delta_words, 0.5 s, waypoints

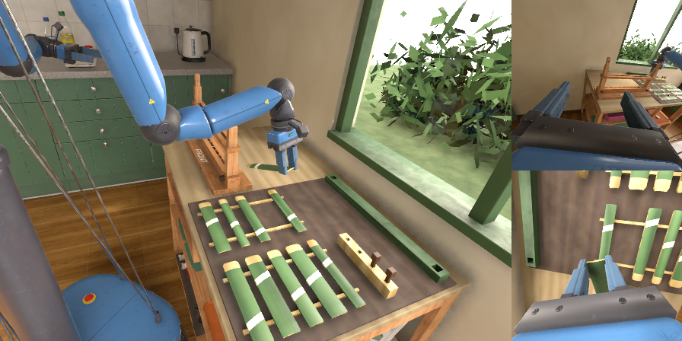R 128 438 756, 21 97 -11, -76 9 -65, 32. L -646 270 1278, 98 14 11, 11 0 -99, 94. Base. Camera 589, 4 52 86, 100 -7 0

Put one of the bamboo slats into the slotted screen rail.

R left 40 up 97 away 163 tipnear 9 ccw 19 tipright 22 close 32 L right 0 B500500500
